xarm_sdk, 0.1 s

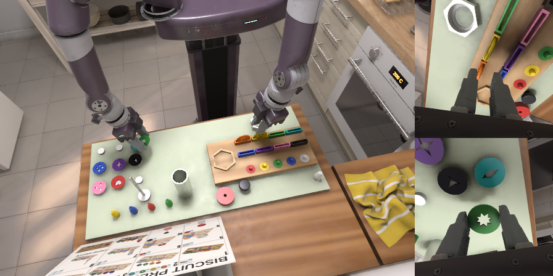R 352 -339 79, 7 25 -97, -98 19 -2, 45. L 414 34 128, -7 -21 -97, 97 19 -12, 22. Base. Camera 824 -169 776, -53 5 -85, 19 98 -6
right.set_servo_cartesian([352.4, -339.0, 79.3, -178.7, 15.0, -100.4])
right.set_gripper_position(406)
left.set_servo_cartesian([414.2, 33.7, 128.2, -173.3, 11.0, 102.5])
left.set_gripper_position(198)
base.move(0.0, 0.0, 0.0)

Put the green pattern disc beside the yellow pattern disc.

right.set_servo_cartesian([372.5, -274.3, 97.5, -178.4, 24.5, -101.8])
right.set_gripper_position(381)
left.set_servo_cartesian([422.4, 15.5, 142.9, -163.6, 11.9, 118.4])
base.move(-0.1, 0.0, 0.0)
